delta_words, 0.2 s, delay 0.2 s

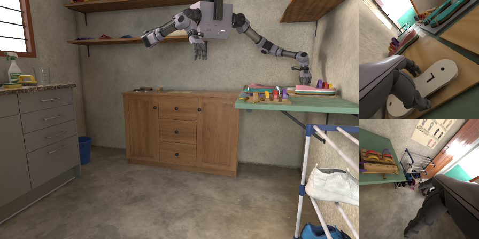R 121 -54 1471, 0 100 0, 39 0 -92, 96, tips 15 -12 123, 26 105 124, 5 106 125, -16 106 122, -40 102 103. L 950 158 1852, -1 100 -2, 30 2 96, 73, tips 15 -2 124, 24 -90 125, 5 -91 125, -11 -40 66, -27 -38 60. Base. Camera 1049, 0 22 98, 100 0 0

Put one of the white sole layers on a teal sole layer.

R right 0 L right 0 close 31t500487500i499514500m500514500r500500500l500500500 B500500500
